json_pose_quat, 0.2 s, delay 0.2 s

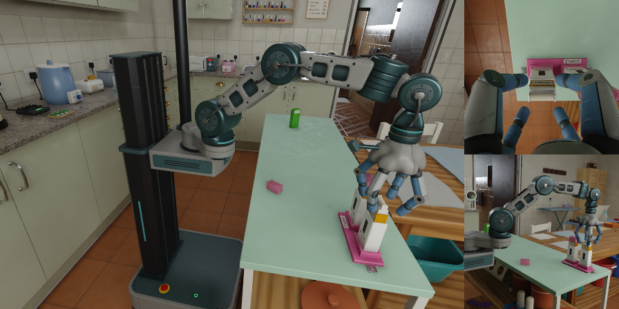R 625 -300 172, 0 0 -100, 68 73 0, 69, tips 0 -44 158, 45 0 157, 0 44 157, -44 0 157. Base. Camera 363 -879 534, -17 88 -44, 98 21 3
{"arm": {"position": [0.625, -0.300, 0.172], "rotation": [0.002, 0.368, 0.930, 0.000], "gripper": 0.069, "thumb": [0.000, -0.044, 0.158], "index": [0.045, 0.000, 0.157], "middle": [0.000, 0.044, 0.157], "ring": [-0.044, 0.000, 0.157]}, "base": [0.000, 0.000, 0.000]}

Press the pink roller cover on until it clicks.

{"arm": {"position": [0.598, -0.275, 0.220], "rotation": [-0.001, 0.304, 0.953, -0.002], "index": [0.043, 0.000, 0.157], "ring": [-0.043, 0.000, 0.157]}}
